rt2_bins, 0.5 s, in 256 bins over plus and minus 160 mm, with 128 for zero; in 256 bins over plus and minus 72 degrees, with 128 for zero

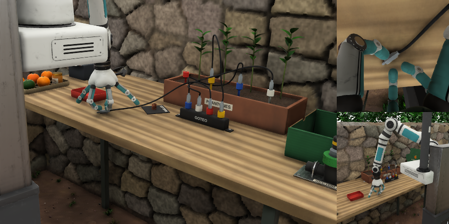R 418 294 22, 3 -4 -100, -77 -64 1, 31, tips 0 -23 133, 112 -37 129, 13 19 132, -13 19 132, -113 -37 129. Base. Camera -331 -832 476, 65 69 -33, 73 -68 4

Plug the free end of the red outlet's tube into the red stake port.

0 132 124 114 128 128 128 205 128 128 128 128 128 128 128 128 128 128 128 128 128 128 128 128 128 128
